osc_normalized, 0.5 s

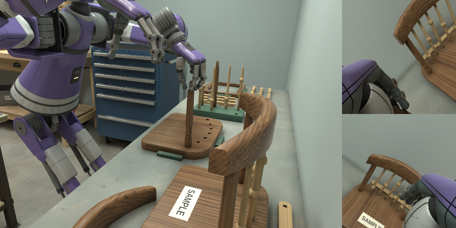R 487 -337 368, 0 0 -100, 100 -1 0, 96, tips 15 -12 123, 21 106 124, 4 106 125, -13 107 122. L 549 -83 247, 7 2 -100, -96 27 -6, 17, tips 13 -23 124, 24 -53 125, 6 -58 125, -10 -38 59. Base. Camera 761 -858 448, -31 88 -35, 94 34 2

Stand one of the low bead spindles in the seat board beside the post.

[0.000, 0.000, 0.000, 0.000, 0.000, 0.000, -1.00, 0.000, 0.000, 0.000, 0.000, 0.000, 0.000, 0.000, 0.000, 0.000, 0.000, 0.000, 0.000, 0.017, -0.004, 0.143, 0.000, 0.000, 0.000, 0.50, 0.016, -0.024, 0.000, 0.000, -0.084, 0.006, 0.006, -0.045, -0.001, 0.003, -0.003, 0.034, 0.000, 0.000, 0.000]
